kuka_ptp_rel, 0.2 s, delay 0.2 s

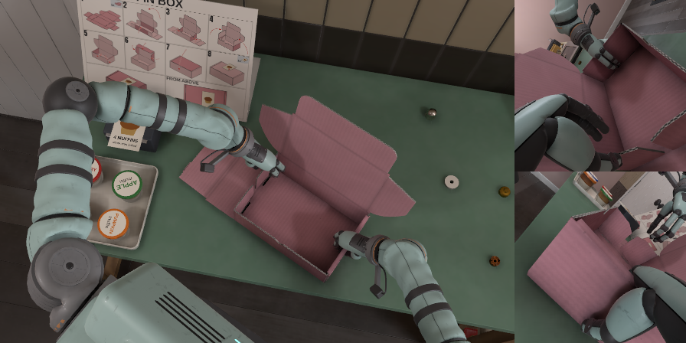R joints 52 42 -69 81 115 -48 -48, 455 -85 21, 1 10 -99, 5 99 10, 5, tips 13 26 104, 17 44 105, 4 44 105. L joints 78 61 -98 99 107 -25 -28, 485 156 111, 14 3 -99, -25 97 -1, 26, tips 12 -20 104, 18 -58 105, 4 -59 105. Torso joints 297. Base. Camera 69 -109 1347, 30 21 -93, 57 -82 0

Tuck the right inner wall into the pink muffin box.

R: GRIP(0.0)
L: PTP_REL {A1 -2.83, A2 -1.89, A3 0.59, A4 -2.35, A5 -1.12, A6 1.25, A7 -2.16}
L: GRIP(26.0)
